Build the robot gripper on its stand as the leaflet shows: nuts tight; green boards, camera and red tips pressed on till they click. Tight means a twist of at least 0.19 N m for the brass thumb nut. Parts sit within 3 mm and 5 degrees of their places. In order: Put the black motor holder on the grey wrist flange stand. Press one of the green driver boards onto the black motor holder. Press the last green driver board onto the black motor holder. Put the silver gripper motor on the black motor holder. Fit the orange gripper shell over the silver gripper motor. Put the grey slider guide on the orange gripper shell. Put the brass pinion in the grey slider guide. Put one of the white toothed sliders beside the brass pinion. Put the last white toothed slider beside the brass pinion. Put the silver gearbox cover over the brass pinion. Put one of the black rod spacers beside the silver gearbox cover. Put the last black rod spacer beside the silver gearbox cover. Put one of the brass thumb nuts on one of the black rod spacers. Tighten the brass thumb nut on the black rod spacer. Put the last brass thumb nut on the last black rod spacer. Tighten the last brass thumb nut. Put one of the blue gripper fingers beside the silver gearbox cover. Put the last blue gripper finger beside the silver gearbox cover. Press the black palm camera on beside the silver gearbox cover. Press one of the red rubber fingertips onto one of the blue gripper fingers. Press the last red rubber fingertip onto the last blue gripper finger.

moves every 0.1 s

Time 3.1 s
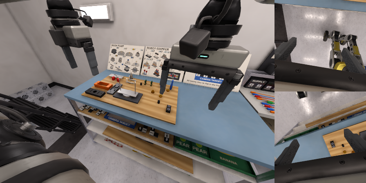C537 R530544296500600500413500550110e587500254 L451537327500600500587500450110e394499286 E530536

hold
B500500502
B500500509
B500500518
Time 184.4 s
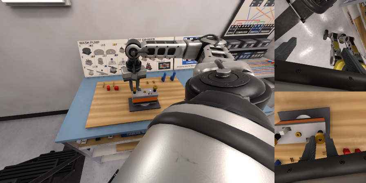C545 R494592343500600500402500482022e566537340 L393535197500600500563500578110e425496134 E449545

R499500499500558500500
R499500499500558500500
R499500499500558500500
R499500500500558500500e500498501
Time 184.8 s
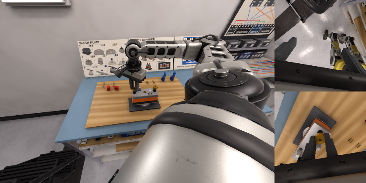C545 R494592343500600500424500565022e566537339 L393535197500600500563500578110e425496134 E449545

R498500500500558500500
R498500500500558500500
R498500500500558500500
R498500500500558500500
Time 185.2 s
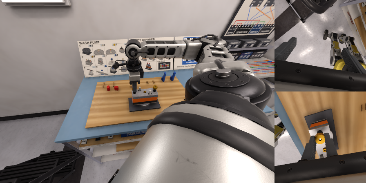C545 R494592343500600500501500600022e566537340 L393535197500600500563500578110e425496134 E449545

R498500500500558500500
R498500501500558500500
R498500501501557501500
R498500501501558501500
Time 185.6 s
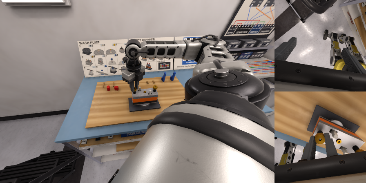C545 R494592342500600500577500564022e566537340 L393535197500600500563500578110e425496134 E449545

R499500501501558500500e500498501
R499500501501558500500
R499500501501558500500
R499500501500558500500
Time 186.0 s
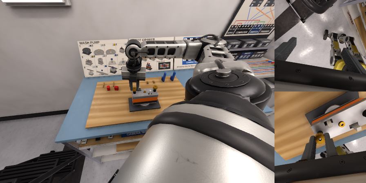C545 R494592342500600500598500481022e566537340 L393535197500600500563500578110e425496134 E449545

R499500501500558500500
R500500501501558500500
R500500501501558500500
R500500501500554500500
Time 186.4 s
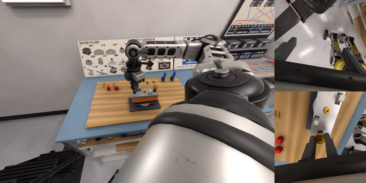C545 R494592342500600500549500413022e566537340 L393535197500600500563500578110e425496134 E449545

R500499501500534500500
R500499501500512500500
hold
hold
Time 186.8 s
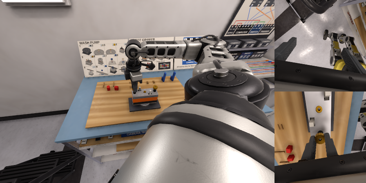C545 R494592343500600500531500405022e566537340 L393535197500600500563500578110e425496134 E449545

R500499501500499500510
R500499501500494500500
R500500500500474500500
R500500500500454500500e500497501
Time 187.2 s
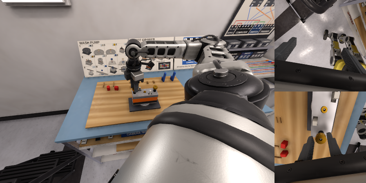C545 R494592343500600500555500416032e566537340 L393535197500600500563500578110e425496134 E449545

R500500500500445500500
R500500500500443500500
R500501499500443500500
R500500500500443500500
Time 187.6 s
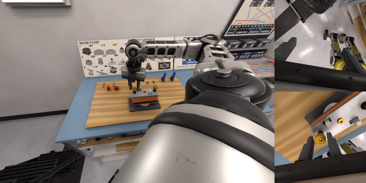C545 R494592343500600500599500486032e566537340 L393535197500600500563500578110e425496134 E449545

R500500500500443500500
R500500500500443500500
R499500500500443500500
R499500500500443500500
